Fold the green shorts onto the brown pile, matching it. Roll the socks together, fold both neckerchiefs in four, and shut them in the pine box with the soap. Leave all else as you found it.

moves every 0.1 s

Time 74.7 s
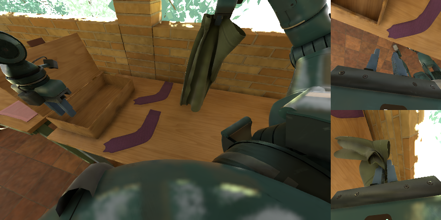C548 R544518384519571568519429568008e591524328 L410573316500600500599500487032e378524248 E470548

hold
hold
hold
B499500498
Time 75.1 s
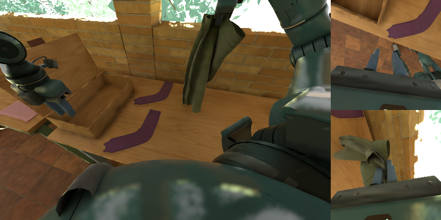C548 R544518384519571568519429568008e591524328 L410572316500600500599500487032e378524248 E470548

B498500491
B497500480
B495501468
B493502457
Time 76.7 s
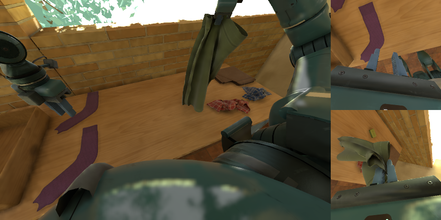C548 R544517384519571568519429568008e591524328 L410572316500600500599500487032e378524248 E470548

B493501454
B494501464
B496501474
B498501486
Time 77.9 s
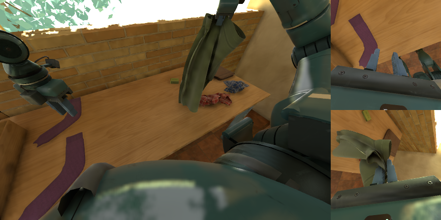C548 R547518383521571568521429568008e593524325 L412573318500600500599500485032e378524251 E471548

E578481
E589478
E577481
hold
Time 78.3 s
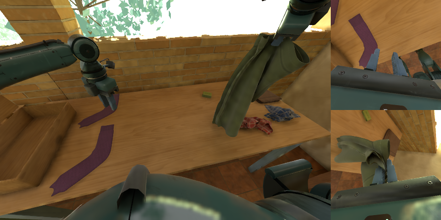C543 R593519357542571557542429557008e618525287 L444574340500600500588500453032e390526288 E490543

hold
hold
hold
hold
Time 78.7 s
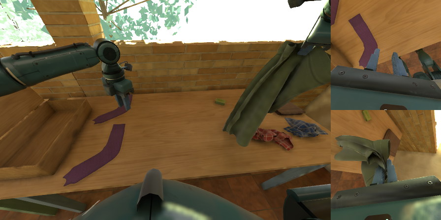C542 R603519349546571554546429554008e622525277 L453574343500600500584500446032e395526296 E495542

hold
hold
hold
hold
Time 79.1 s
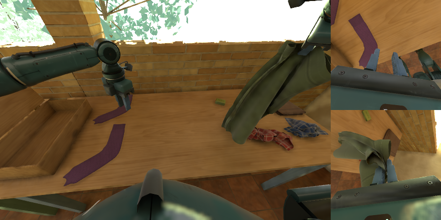C542 R603519348546571554546429553008e622525277 L453574343500600500584500446032e395526296 E495542

hold
hold
hold
hold
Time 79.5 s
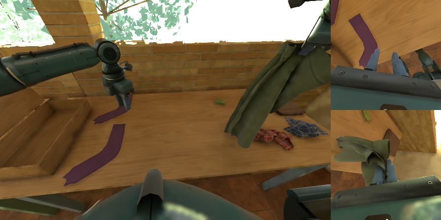C542 R603519348546571554546429554008e622525277 L453574343500600500584500446032e395526296 E495542

hold
hold
hold
hold
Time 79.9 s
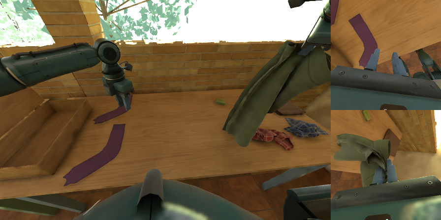C542 R603519348546571554546429554008e622525277 L453574343500600500584500446032e395526296 E495542

hold
hold
hold
hold
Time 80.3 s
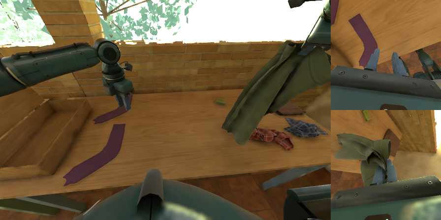C542 R603519348546571554546429554008e622525277 L453574343500600500584500446032e395526296 E495542

hold
hold
hold
hold
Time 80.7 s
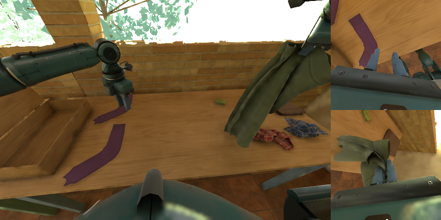C542 R603519348546571554546429554008e622525277 L453574343500600500584500446032e395526296 E495542

hold
hold
hold
hold
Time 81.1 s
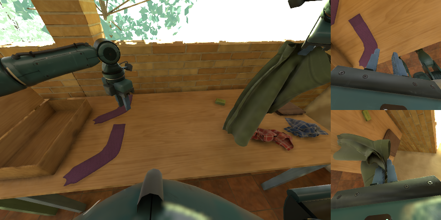C542 R603519348546571554546429554008e622525277 L453574343500600500584500446032e395526296 E495542

hold
hold
hold
hold
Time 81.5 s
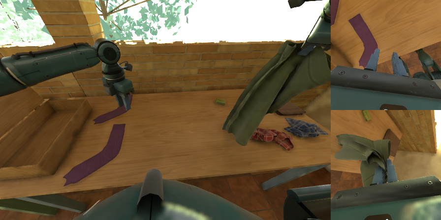C542 R603519348546571554546429554008e622525277 L453574343500600500584500446032e395526296 E495542

hold
hold
hold
hold
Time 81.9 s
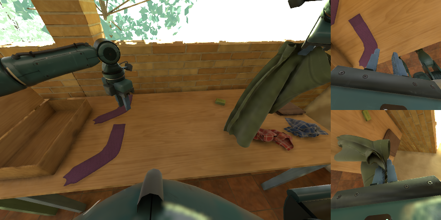C542 R603519348546571554546429554008e622525277 L453574343500600500584500446032e395526296 E495542

hold
hold
hold
hold
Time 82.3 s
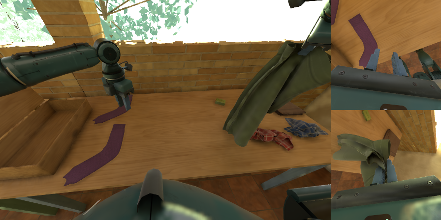C542 R603519348546571554546429554008e622525277 L453574343500600500584500446032e395526296 E495542

hold
hold
hold
hold
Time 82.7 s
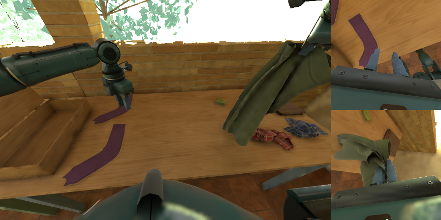C542 R603519348546571554546429554008e622525277 L453574343500600500584500446032e395526296 E495542

hold
hold
hold
R494499502500499500500 L498500499500501500500
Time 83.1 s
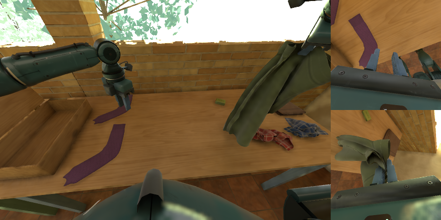C542 R603519348546571554546429554008e622525277 L453574343500600500584500446032e395526296 E495542

R487499504500497500500 L495500499500502500500
R479498506500496500500 L492500498500504500500
R473498509501494500500 L490500497500506500503
R467498511501492500500e491490512 L488501497500507500500
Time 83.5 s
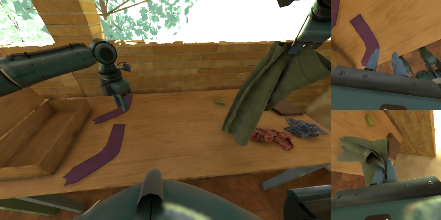C542 R595519351543571556543429556008e619524282 L450574342500600500581500441032e393526294 E495542

R463498512500491500500e489486513 L487501496500507500504
R462498511500492500500e488483512 L487502496500507500500
R461499511500492500500e487485513 L487502496500508500500
R461498511501491500500 L487502496500508500500
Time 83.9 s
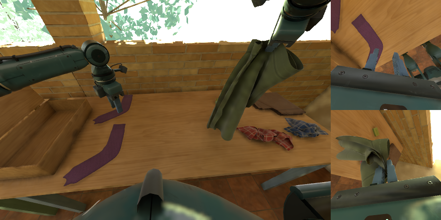C542 R579518356536571561535429561008e614517287 L444575341500600500574500433036e389527291 E495542

R462499510500491500500 L488502495500508500500
R461499510500491500500e485488513 L489502495500508500500
R461499510501491500500e485486511 L488502496500508500503
R461498509501491500500e484489512 L489502496500508500500
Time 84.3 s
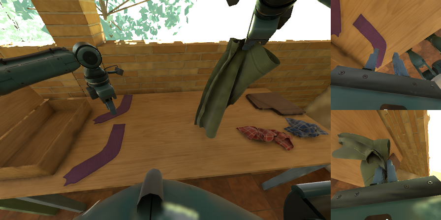C542 R562518360527571565527429565008e607513293 L439576339500600500565500424037e385528287 E495542

R461499508500491500500 L489503495500507500504
R461500508500491500500 L489504495500507500500
R459500507500490500500 L489504495500507500500
R457500505500490500500 L489504494500507500500
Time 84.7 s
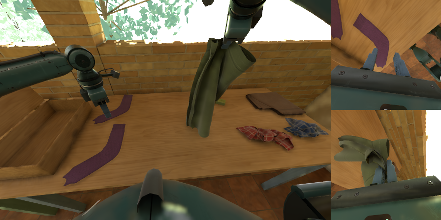C542 R545518364518571568518429569008e599510300 L435577337500600500557500418041e381529284 E495542

R454500504501490500500 L489505493500507500504
R453502504501490500500e476494514 L489507493500507500500
R453503504500489500500e475494513 L489507493500507500500
R455504504500489500500e476497512 L489507493500507500500
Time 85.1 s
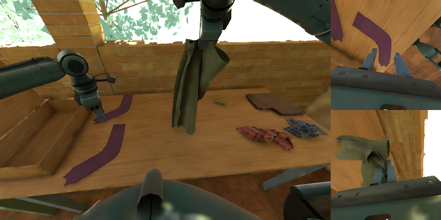C542 R525520366508571570507429571008e588508306 L430580334500600500548500412045e378531280 E495542

R458505504501490501500e477500511 L491508494500507500504
R463505505501490501500e481501509 L492508495500507500500
R469506507500490500500 L494508496500507500500
R477510509500492500500 L497507497500507500500
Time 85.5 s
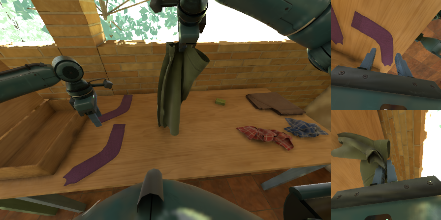C542 R509522368497571570497430571008e579508311 L427583332500600500538500407049e375533277 E495542

R483516512501494500500 L499507499499506500500
R489524516 L500507500500506500500
R492533519 L500507500500506500500
R495534521501500500500 L500506500500505500500
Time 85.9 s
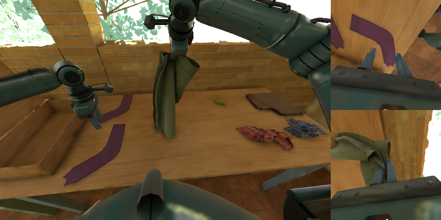C542 R503532374493571571493429570008e576514314 L426586331500600500529500404049e375534276 E495542

R497530523503500500500 L501505500
R498527526504499500500 L503504500
R497526527504499501500 L505504500
R497525529504500501500e495513504 L505504500
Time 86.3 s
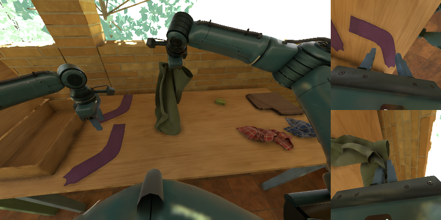C542 R501545386493568573493426567008e574521317 L427588331500600500527500404049e375535277 E495542

R497524529505500500500 L505503500
R498525528505500500500 L504503500
R498526527505500500500 L504504501
R498526527504500501500 L504504501
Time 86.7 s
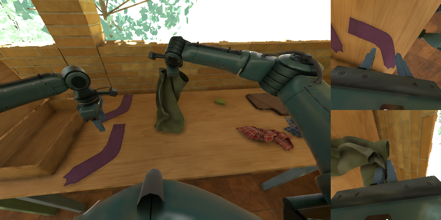C542 R500556398493563578494422562008e570528319 L429590332500600500527500404049e376535278 E495542

R497525525504500501500 L504504500
R498523523504500500500 L504503500
R498520520504499500500 L503503500
R499515515503499500500 L502502500
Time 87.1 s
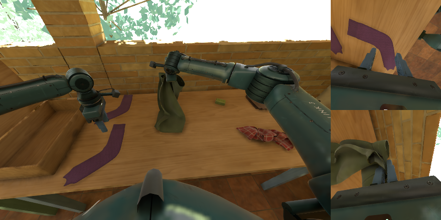C542 R499567408492559581494419559008e565535320 L431592332500600500527500404049e377536279 E495542

R499510510502500500500 L501501500
R499504505
L500500500
R500500500
hold
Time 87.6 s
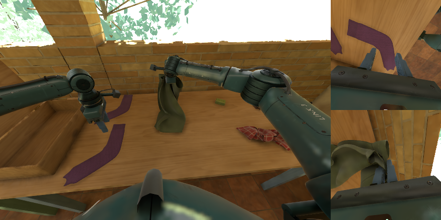C542 R499570411492558581494418557008e563537320 L431592332500600500527500404049e377536279 E495542

hold
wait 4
R500503496
R501508491499500500500
R502515485498500500500e509502499
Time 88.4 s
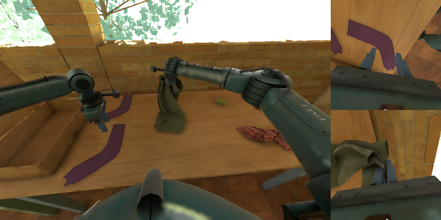C542 R499571409492558581494419558008e564537320 L431592332500600500527500404049e377536279 E495542

R502519480497500500500
R502523476496500500500
R503527473495500500500
R503529472495500499500
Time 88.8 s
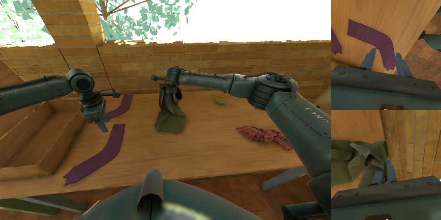C542 R500581400492562578494422562008e569540319 L431592332500600500527500404049e377536279 E495542

R503528472495500499500
R502528472495500500500
R503528472495500500500
R502528472494500499500e507508497
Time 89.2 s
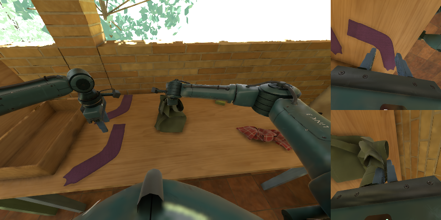C542 R501593388493568573494426567008e574545318 L431592332500600500527500404049e377536279 E495542

R503529472494500499500e507507497
R502529472495500499500
R503529472495500499500
R503527472494500500500
